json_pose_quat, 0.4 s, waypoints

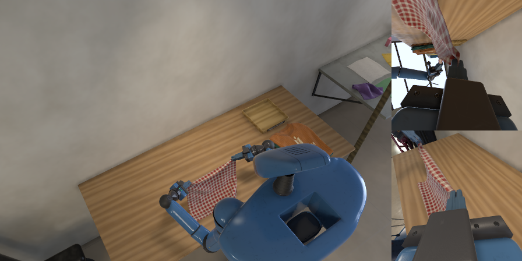R 530 -169 1047, 42 78 -45, 90 -43 9, 2. L 534 161 1047, 36 -82 -45, 91 22 34, 2. Base. Camera -371 619 2741, 55 -32 -77, -54 -84 -3
{"right": {"position": [0.530, -0.169, 1.047], "rotation": [0.246, -0.710, -0.472, -0.461], "gripper": 0.002}, "left": {"position": [0.534, 0.161, 1.047], "rotation": [0.488, 0.592, 0.611, -0.195], "gripper": 0.002}, "base": [0.000, 0.000, 0.000]}

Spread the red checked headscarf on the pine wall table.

{"right": {"position": [0.588, -0.170, 1.002], "rotation": [0.239, -0.733, -0.462, -0.437], "gripper": 0.004}, "left": {"position": [0.592, 0.160, 1.001], "rotation": [0.464, 0.583, 0.640, -0.189], "gripper": 0.005}}
